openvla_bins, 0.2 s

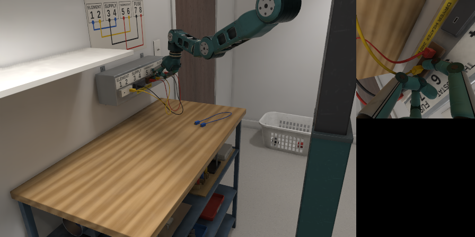R -105 -208 1530, -61 54 58, -64 -76 3, 35, tips 0 30 106, 21 12 147, -21 12 147. Base. Camera 603, -4 -92 -39

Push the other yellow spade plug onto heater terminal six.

128 128 128 128 128 128 68 128 128 128 127 127 131 129 127 130 128 128 128
